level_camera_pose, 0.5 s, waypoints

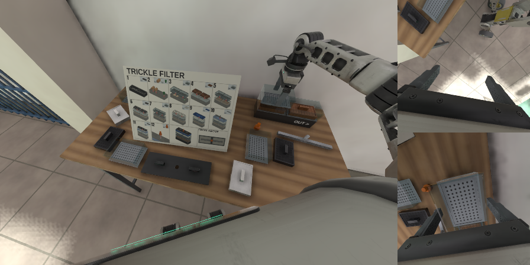R 360 391 493, 0 100 0, 27 0 96, 103. L -434 229 39, 0 100 0, 26 0 -97, 107. Base. Head -15 54. Camera 511, 0 81 59, 100 0 0
R590598373500600500527500596103 L392557260500600500526500403107 B500500500 E500500

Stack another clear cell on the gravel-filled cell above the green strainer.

R590594373500600500527500596103 L390559262501600501532500405107
